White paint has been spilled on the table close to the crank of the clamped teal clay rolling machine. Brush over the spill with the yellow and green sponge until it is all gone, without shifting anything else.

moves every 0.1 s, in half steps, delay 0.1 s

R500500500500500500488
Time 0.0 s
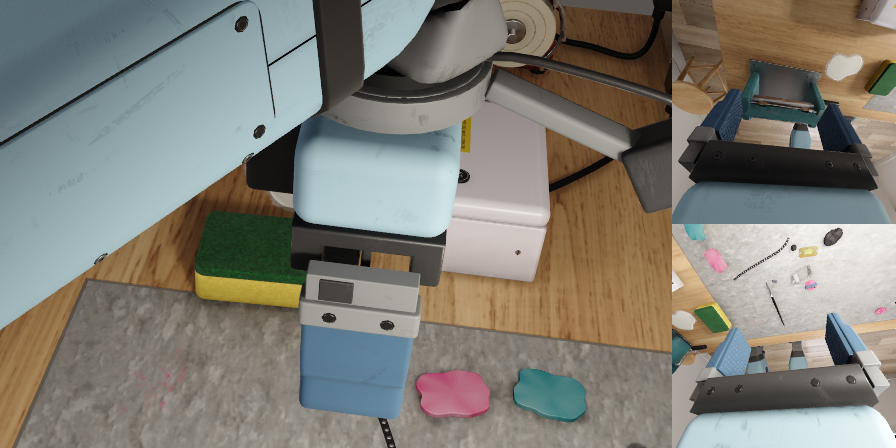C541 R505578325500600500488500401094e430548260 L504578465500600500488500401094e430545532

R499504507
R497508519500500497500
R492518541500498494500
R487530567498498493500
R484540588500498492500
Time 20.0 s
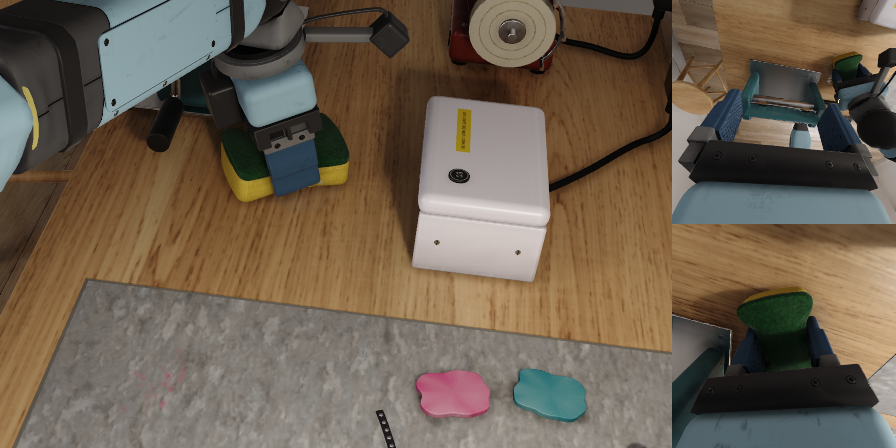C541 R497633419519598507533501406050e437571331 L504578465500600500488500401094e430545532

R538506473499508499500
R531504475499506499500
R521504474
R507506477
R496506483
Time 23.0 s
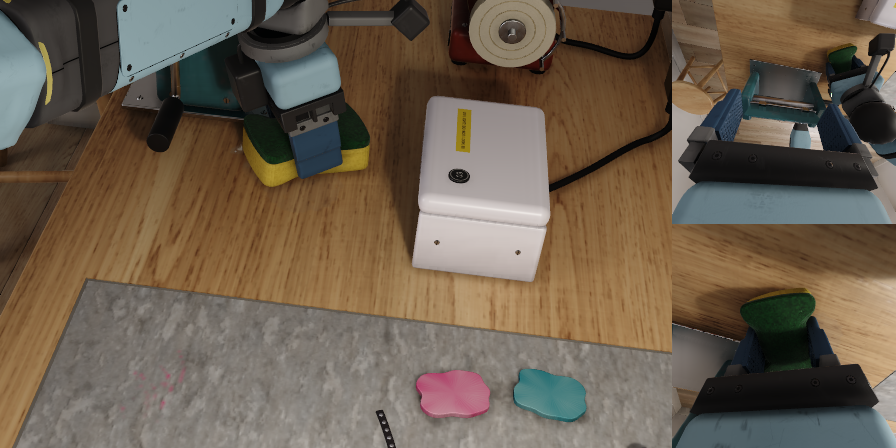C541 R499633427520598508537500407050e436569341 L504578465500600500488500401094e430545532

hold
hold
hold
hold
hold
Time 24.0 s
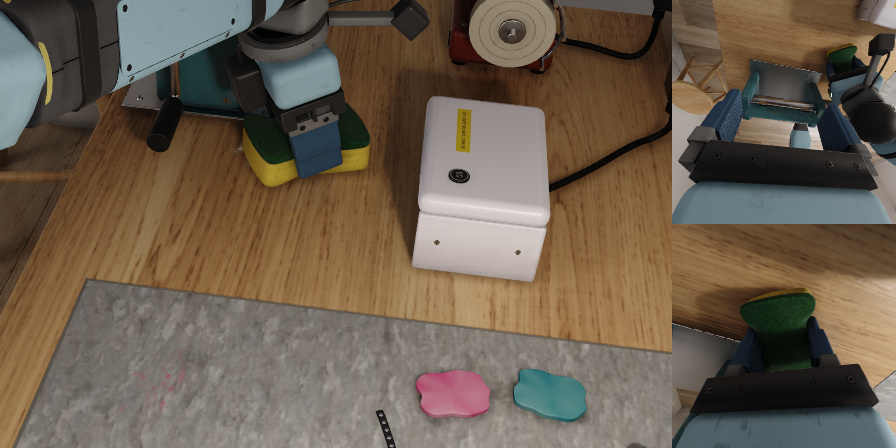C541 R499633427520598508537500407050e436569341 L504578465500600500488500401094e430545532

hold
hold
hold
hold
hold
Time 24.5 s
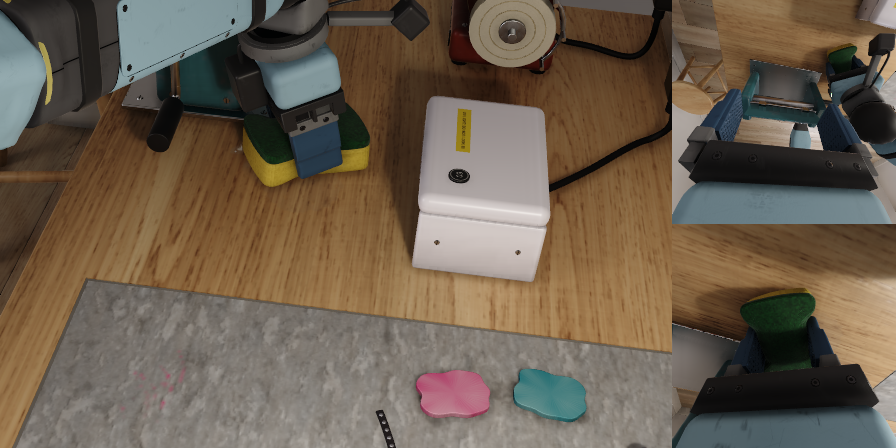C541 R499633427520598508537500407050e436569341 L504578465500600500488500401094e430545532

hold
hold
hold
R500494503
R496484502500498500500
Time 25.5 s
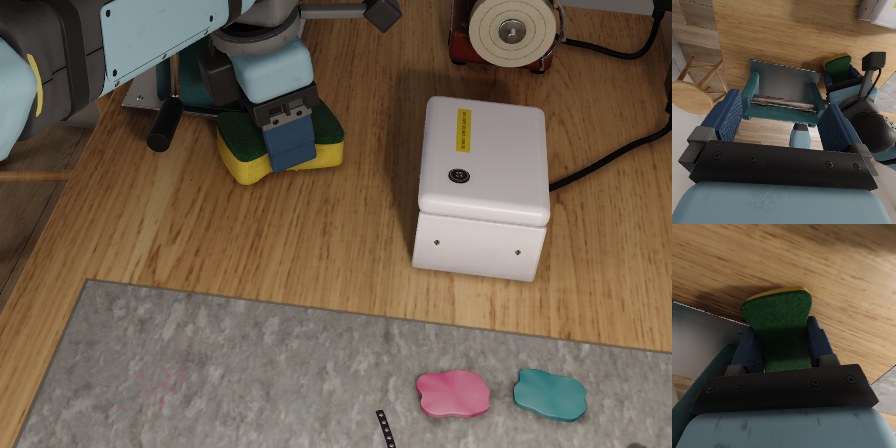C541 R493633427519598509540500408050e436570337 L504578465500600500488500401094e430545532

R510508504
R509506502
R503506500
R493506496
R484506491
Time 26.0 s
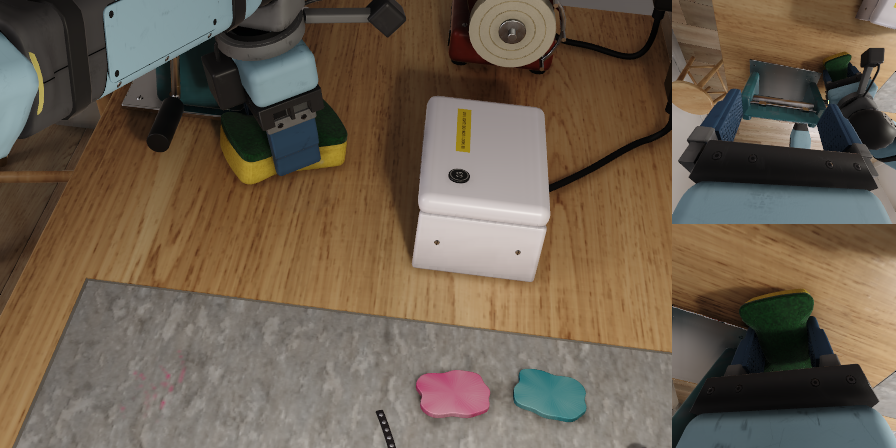C541 R493633427519598509540500408050e436570337 L504578465500600500488500401094e430545532

R483506492
R488506495
R501506501
R514506505
R520504508
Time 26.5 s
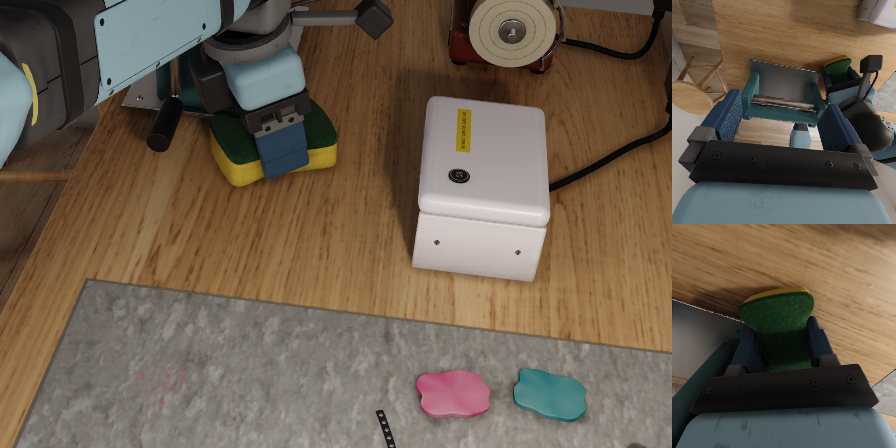C541 R493633427519598509540500408050e436570336 L504578465500600500488500401094e430545532

R520504508
R510506504
R499504499
R488504495
R483506492e498514482
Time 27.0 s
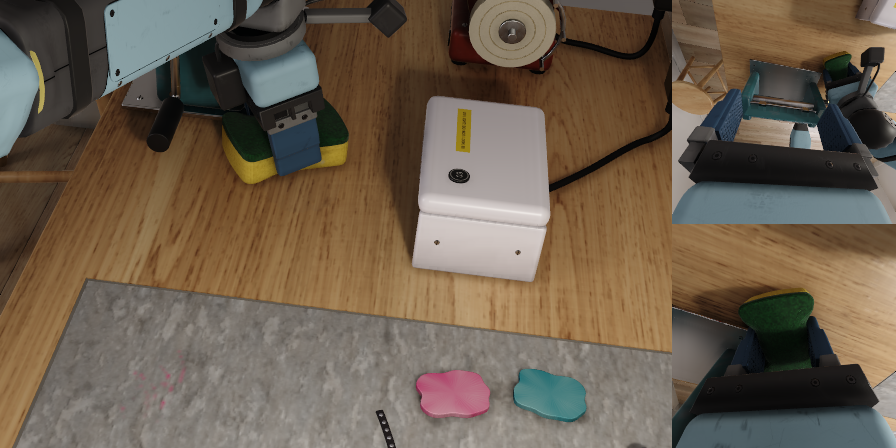C541 R494633427519598509540500408050e436570337 L504578465500600500488500401094e430545532

R483506492
R490506493
R501506501
R512506505
R517504508
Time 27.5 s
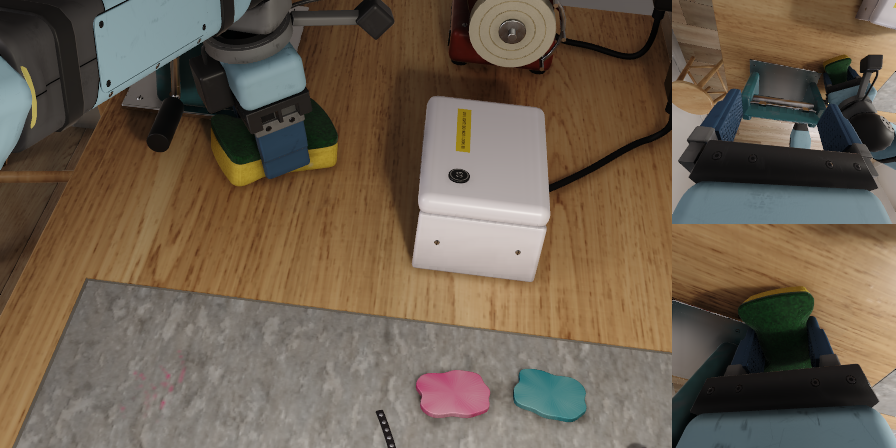C541 R493633427519598509540500408050e436571336 L504578465500600500488500401094e430545532

R520504508
hold
R499506499
R487506494
R481506491
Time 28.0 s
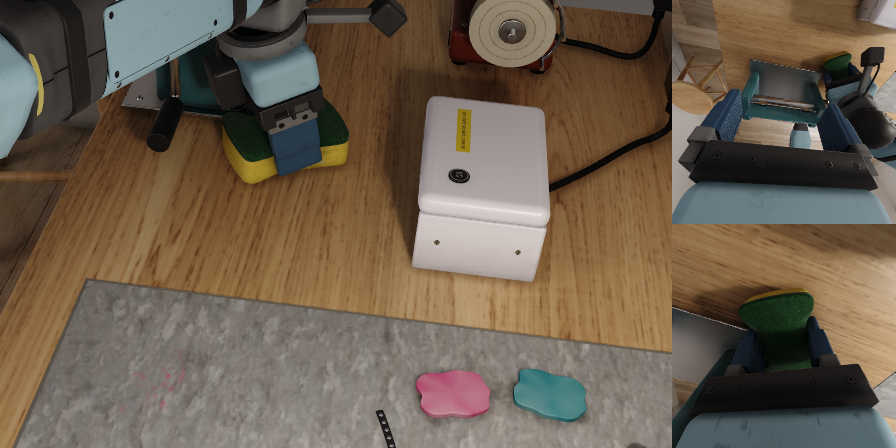C541 R493633427519598509540501408050e436571337 L504578465500600500488500401094e430545532

R483506492
R488506495
R501506501
R514506505
R519504506
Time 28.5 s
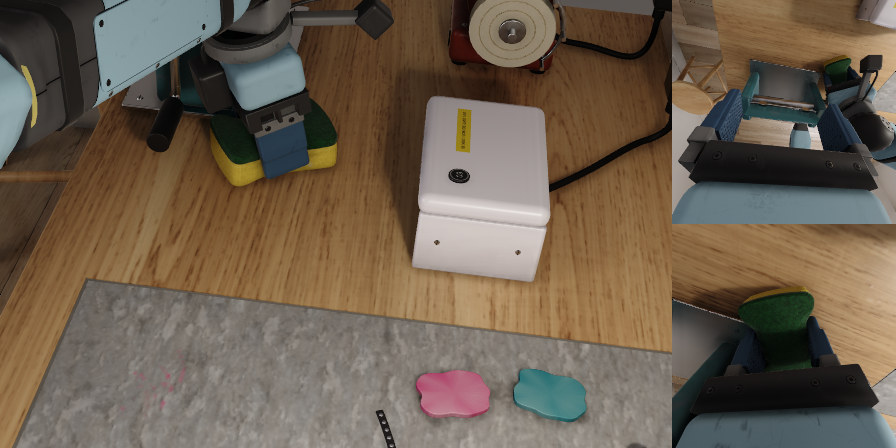C541 R493633427519598509540500408050e436571336 L504578465500600500488500401094e430545532

R520504508
R510506504
R499506499
R488504495
R483506492
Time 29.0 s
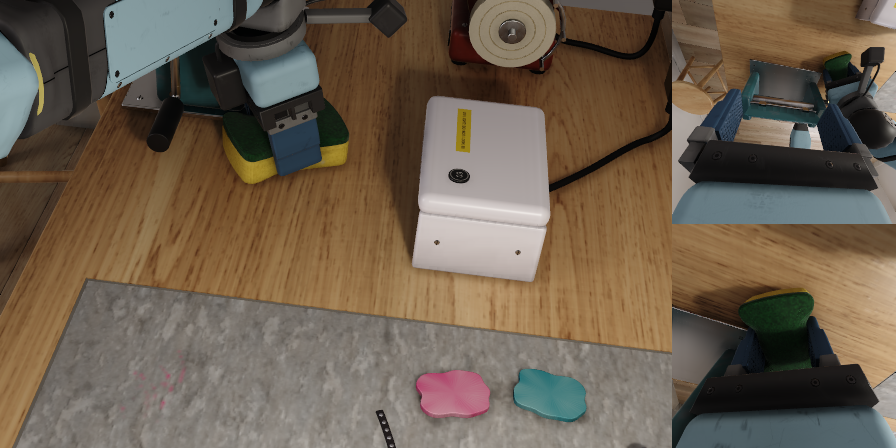C541 R494633427519598509540500408050e436570337 L504578465500600500488500401094e430545532

R485506492
hold
hold
hold
hold
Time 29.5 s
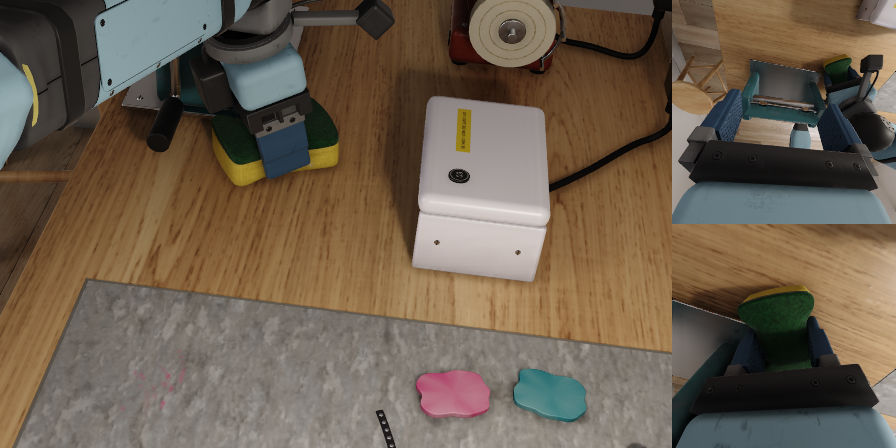C541 R492633426519598509540500408050e436571335 L504578465500600500488500401094e430545532

hold
hold
R499494499
R498482496499502501500
R500470476500508500500
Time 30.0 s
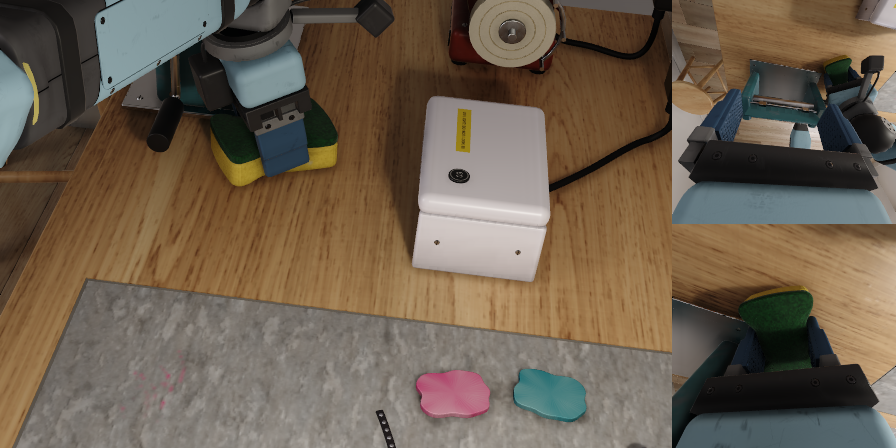C541 R492630425519598508538500408050e437570334 L504578465500600500488500401094e430545532

R502464450500514500500e512496446
R502474423500522500500e509502425
R500488408499528501500e503506414
R501498401499528501500e497508411
R500506402500526500500e493510413
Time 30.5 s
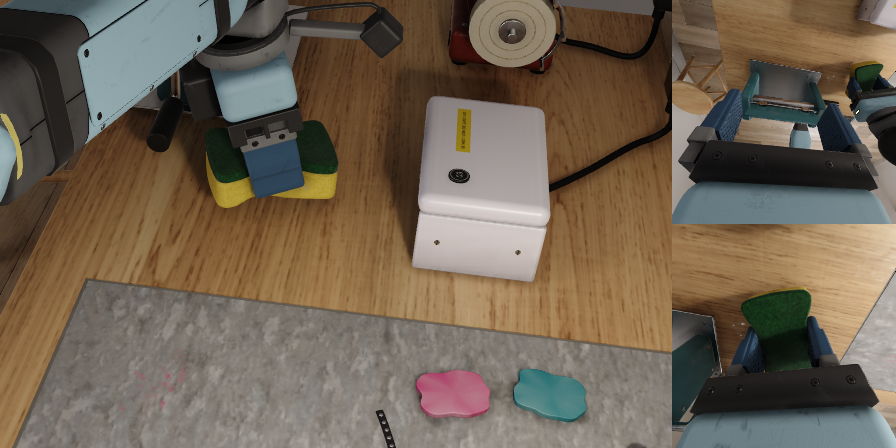C541 R492626402521598504517500401050e438571314 L504578465500600500488500401094e430545532

R500514411500522500500e489512423
R501522428499518501500e488514443
R501524457499510501500
R501524484500504500500
R500516497
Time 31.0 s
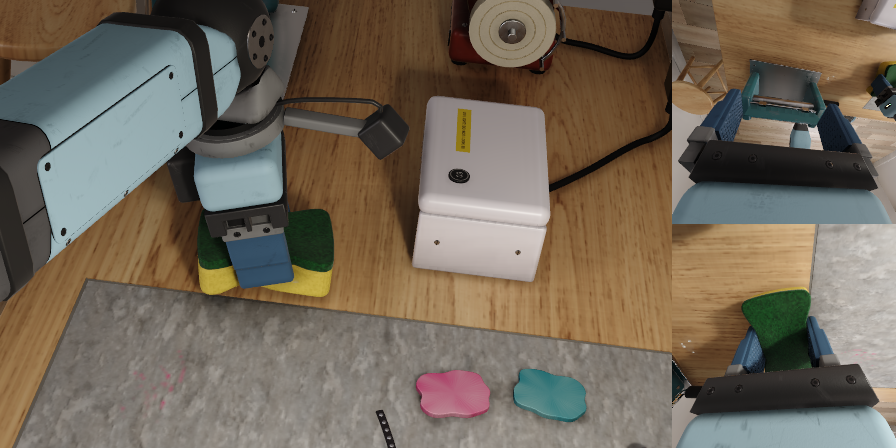C541 R492631389521598501505500400050e436574301 L504578465500600500488500401094e430545532

R500506500
hold
hold
R500488503
R500476508500498500500
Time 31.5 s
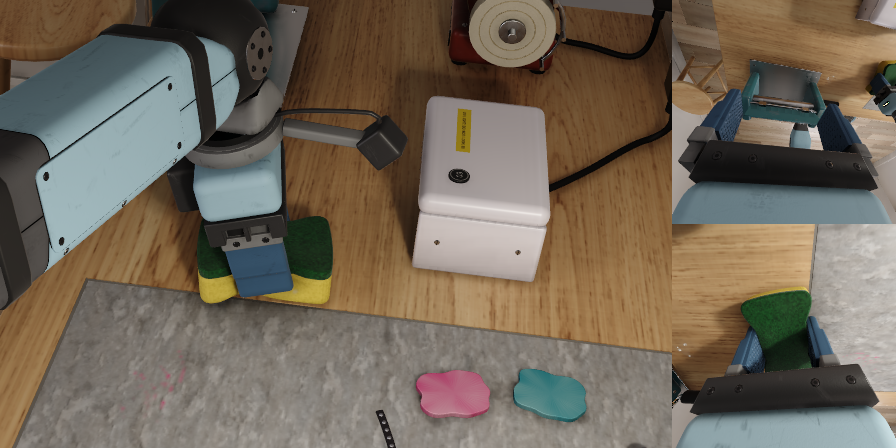C541 R492630390521598501505500400050e436574301 L504578465500600500488500401094e430545532

R500478535500490500500
R500488565500482500500
R501494591500476500500
R502498602500472500500
R501498606500470500500e499494599
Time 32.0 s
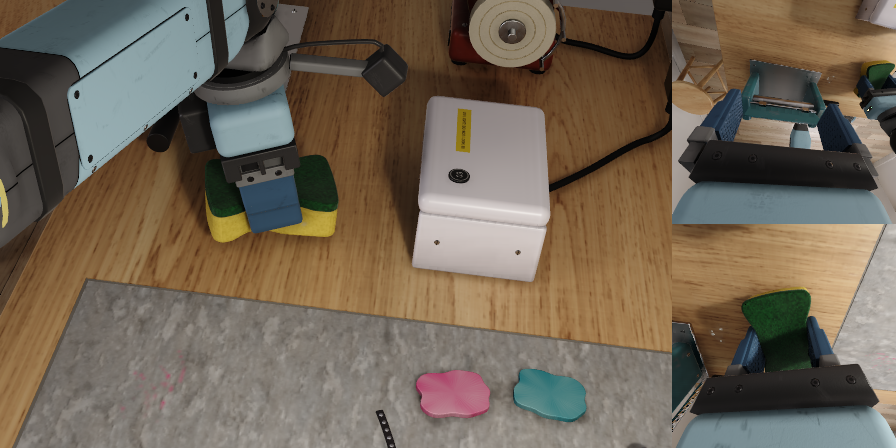C541 R493627411520598505526500403050e439570317 L504578465500600500488500401094e431545532

R500500603500472500500
R499512578500480500500
R499524548501488499500
R501530523501494499500
R502526507
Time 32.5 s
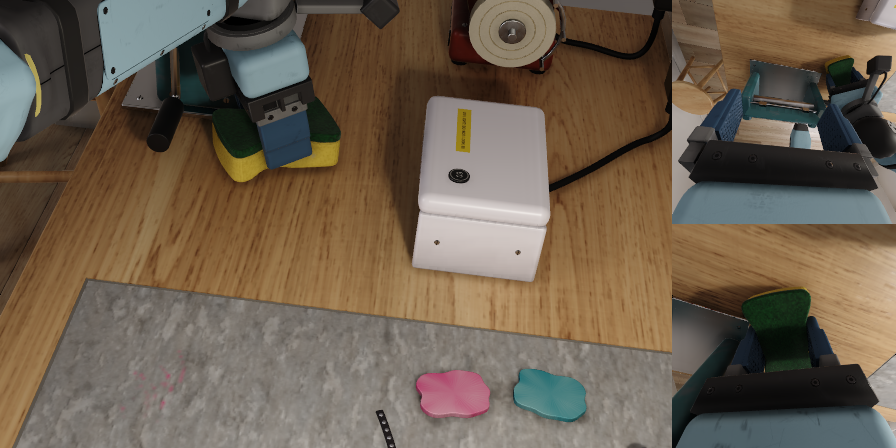C541 R493632426519598508539500408050e436570336 L504578465500600500488500401094e430545532

R507516501
R511510499
R510508498
R504506493
R495506490
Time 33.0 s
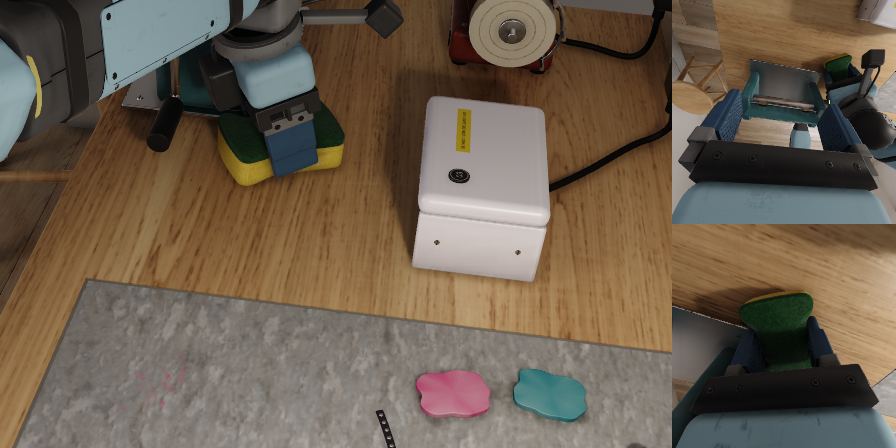C541 R494633426519598508539500408050e436570337 L504578465500600500488500401094e430545532

R490506491
R490506493
R491506498
R497506503
R506506505
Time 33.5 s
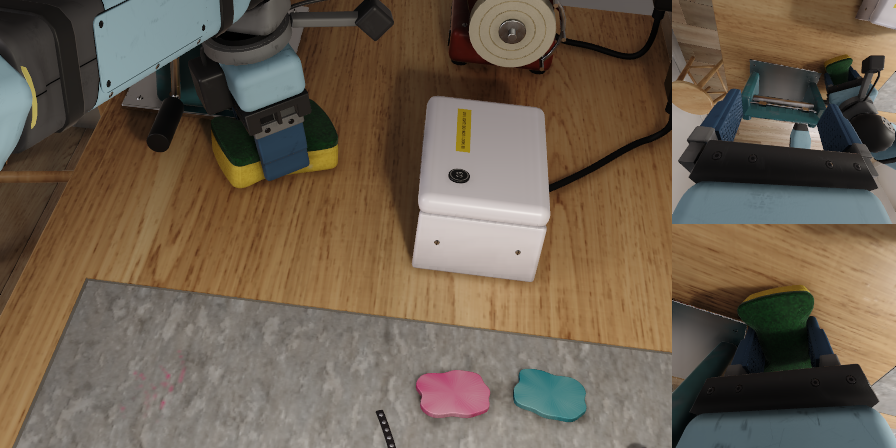C541 R492633426520598508539500408050e436571335 L504578465500600500488500401094e430545532

R513506506
R514504505
R511504499
R508506494
R501506493500500500500
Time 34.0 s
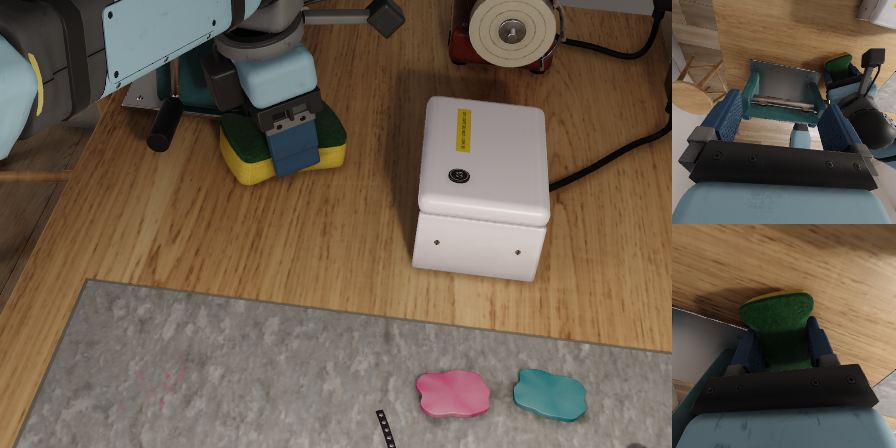C541 R494633427519598508539500408050e436570337 L504578465500600500488500401094e430545532

R497506494
R497506497
R500506500
R504504504
R510504507
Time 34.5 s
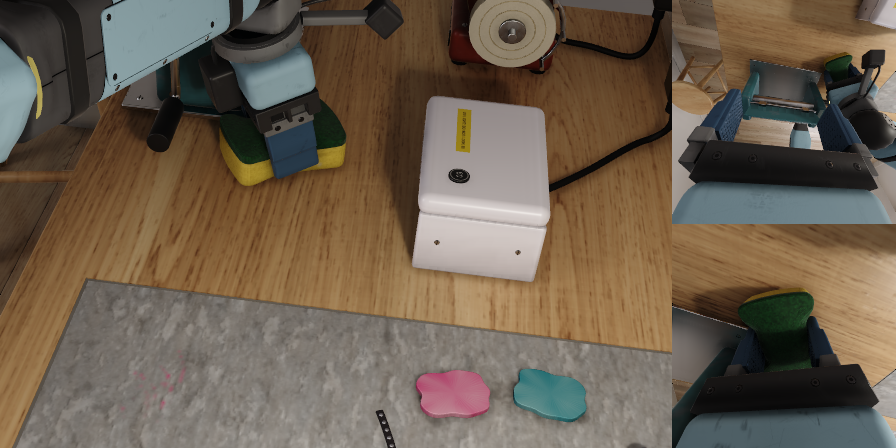C541 R494633427519598508539500408050e436570338 L504578465500600500488500401094e430545532

R516506506
R517506505
R513504498
R504504493
R495506490
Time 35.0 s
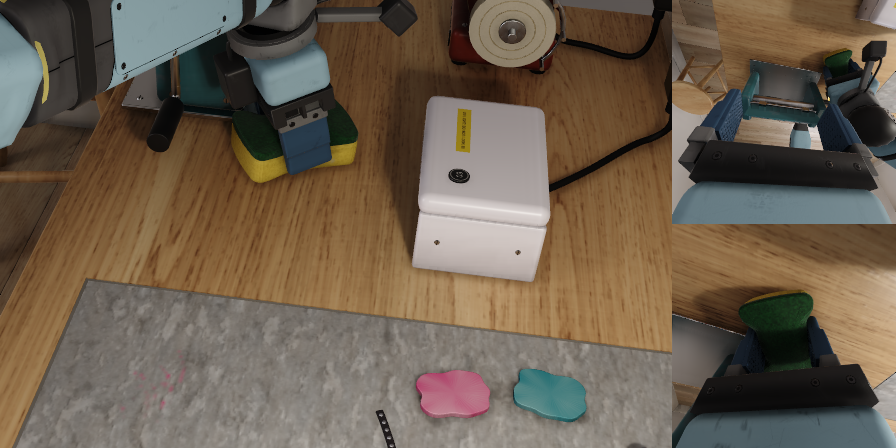C541 R496633427519598508539500408050e436569340 L504578465500600500488500401094e430545532

R490506491
R490506493
R493506499
R500504503
R507504507
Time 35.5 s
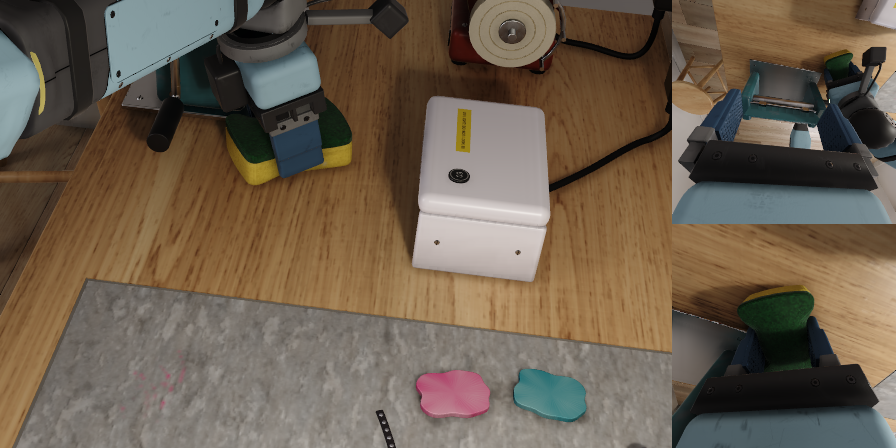C541 R495633427520598508539500408050e436569338 L504578465500600500488500401094e430545532

R513506506
R514504505
R510504498
R504506493
R500506492
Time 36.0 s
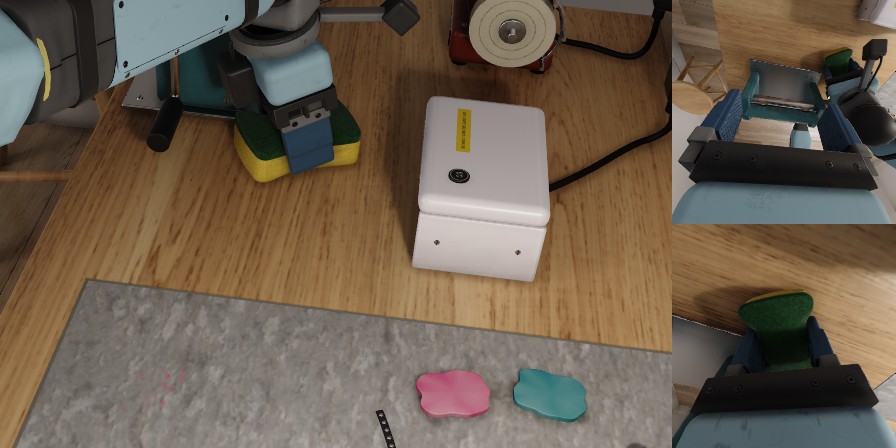C541 R497633428519598508540500408050e436569341 L504578465500600500488500401094e430545532

R495506493
R497506497
R501506501
R506504505
R512504508
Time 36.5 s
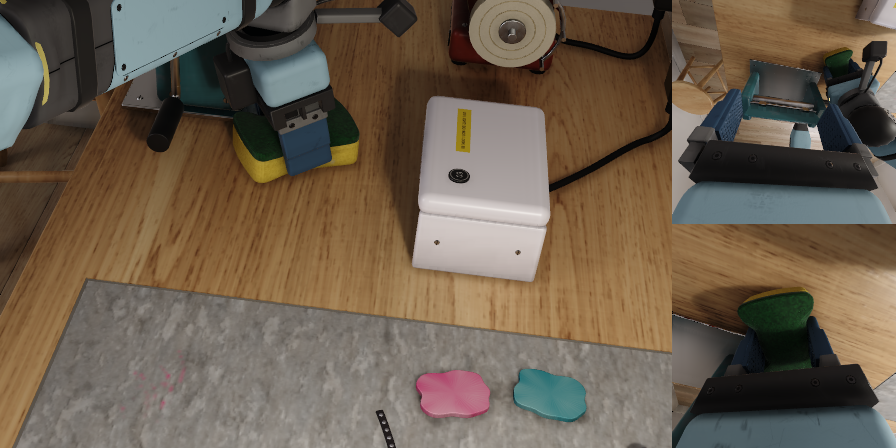C541 R497633428519598508539500408050e436569341 L504578465500600500488500401094e430545532

R517506508
R516506504
R511504497
R504504493
R497506492e498512487
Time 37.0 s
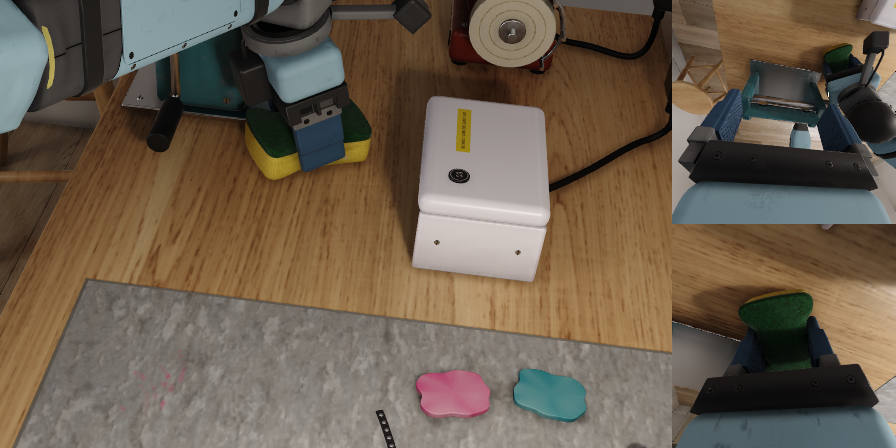C541 R499633429519598508540500408050e435568344 L504578465500600500488500401094e430545532

R492506490
R493506493
R493506499
R499506504
R506504505
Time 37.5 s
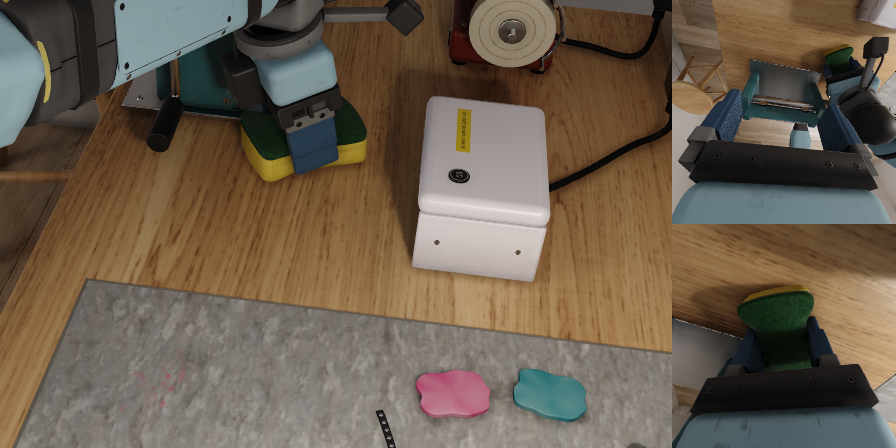C541 R498633428520598508539500408050e435569342 L504578465500600500488500401094e430545532

R509504505
R511506502
R510506498
R505504494
R497504492
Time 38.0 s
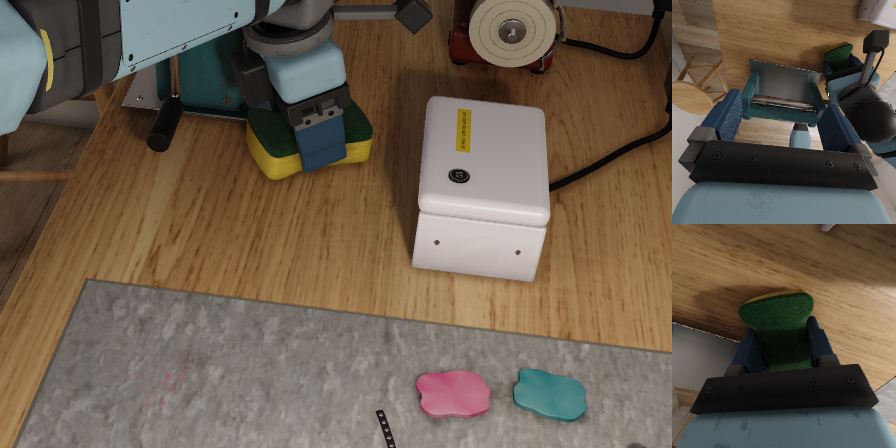C541 R499633429519598508540500408050e435568344 L504578465500600500488500401094e430545532

R491506492
R493506496
hold
R504506501
R514506502
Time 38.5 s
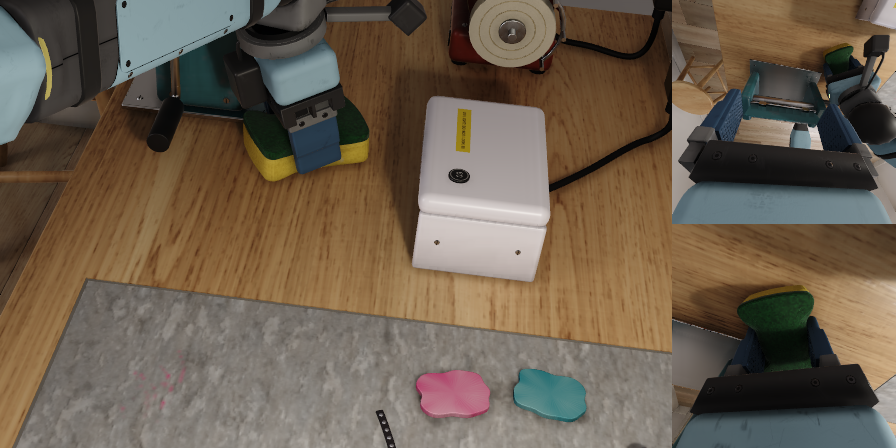C541 R499633428520598508539500408050e435569343 L504578465500600500488500401094e430545532

R520504502
R524504500
R521506500
R518506498
hold
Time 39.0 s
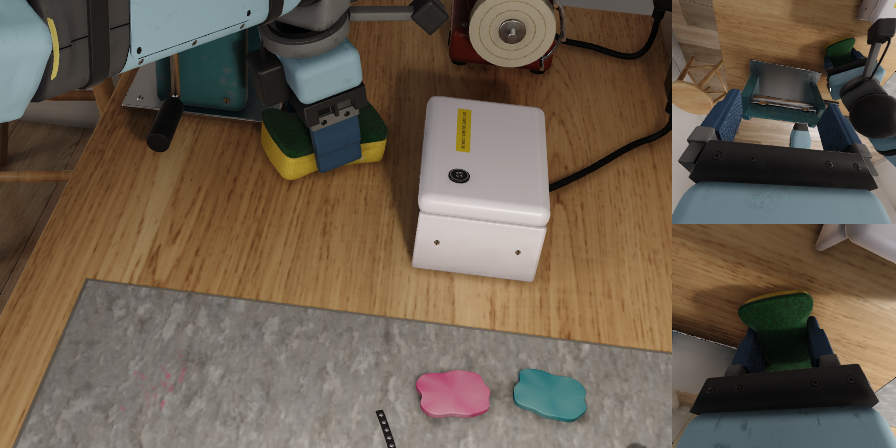C541 R503633429519598508539500408050e434567348 L504578465500600500488500401094e430545532

hold
hold
R504492498
R503478494500502500500
R492470471500508500500
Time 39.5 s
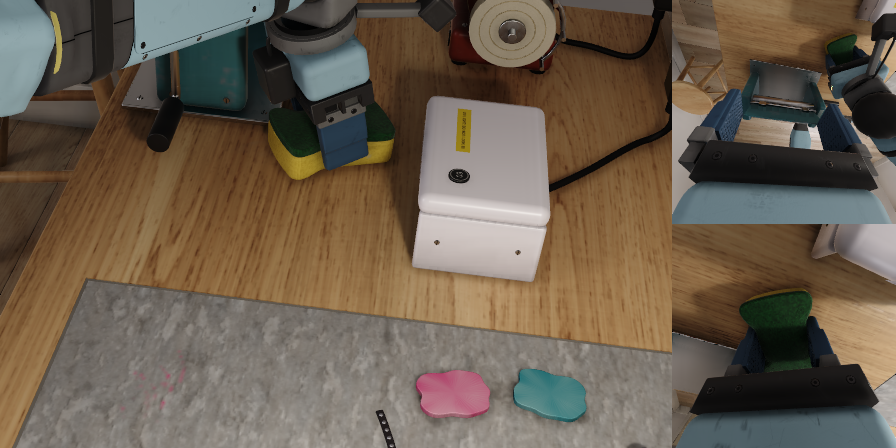C541 R504630428519598508538500408050e435566347 L504578465500600500488500401094e430545532

R480468441500516500500
R476476416500522500500e519514387
R473486402500526500500e510518382
R470498397500528503500e502518382
R469506398500526503500e494518391
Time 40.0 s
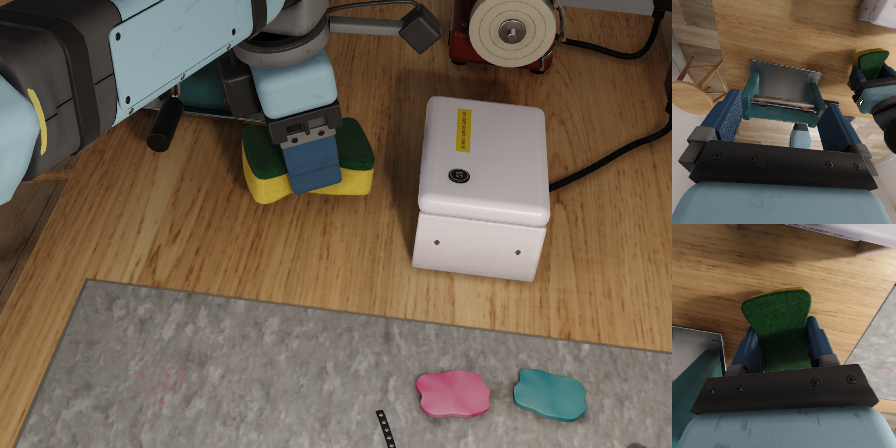C541 R497625407521598504519500402050e439569318 L504578465500600500488500401094e430545532

R470514405500522500500e487520404
R475520418500518500500
R484526450499512501500
R495526482
R500518497
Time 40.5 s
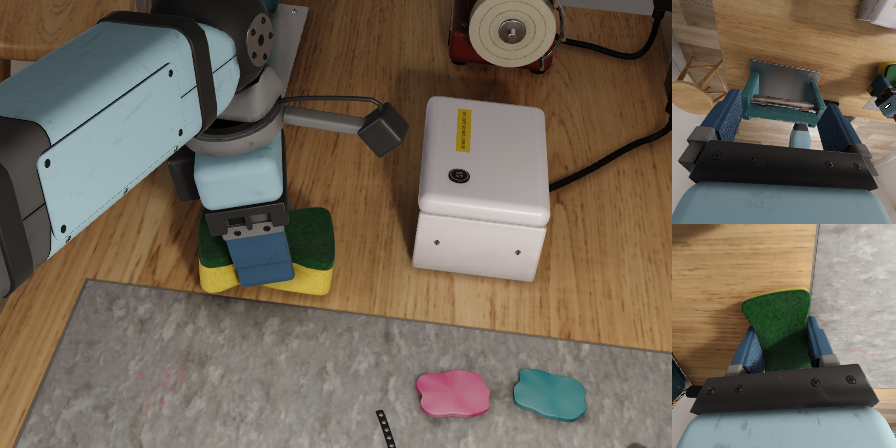C541 R492631390521598501506500400050e436573301 L504578465500600500488500401094e430545532

hold
hold
hold
R500500500
hold
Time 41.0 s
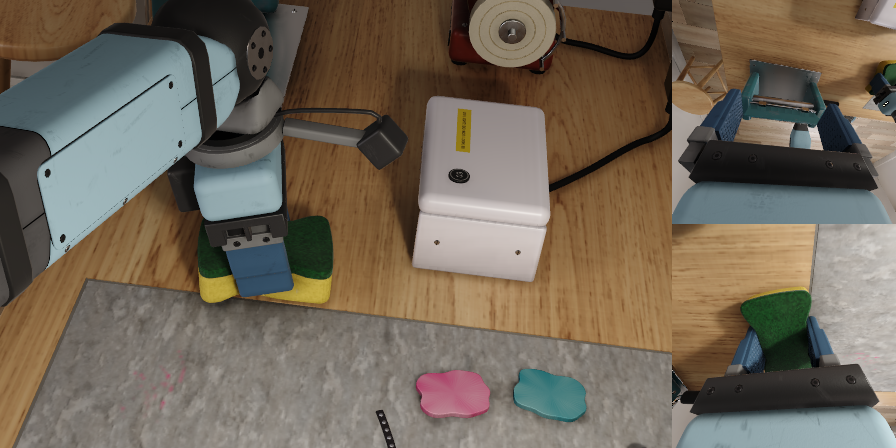C541 R492631389521598501506500400050e436573301 L504578465500600500488500401094e430545532

R500500500500500500530
hold
hold
hold
hold
